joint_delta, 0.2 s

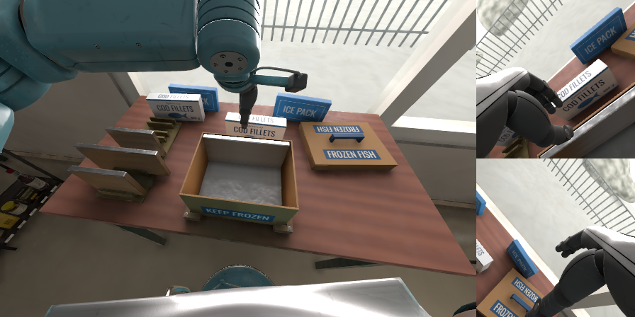R joints 135 48 -62 87 86 -115 38, 484 -298 471, 0 0 -100, 100 0 0, 96, tips 15 -12 123, 21 106 124, 4 106 125. L joints 117 11 -87 106 68 -89 85, 493 -41 212, 1 -1 -100, -99 17 -1, 33, tips 15 -23 124, 21 -71 125, 4 -70 125. Torso joints 215. Base. Head -4 53. Camera 183 -4 459, 60 -4 -80, -6 -100 0

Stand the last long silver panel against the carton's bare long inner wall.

R500501500501501500500500 L500500500501500499501499t500500500i500501500m500500500 B477484537 E500499
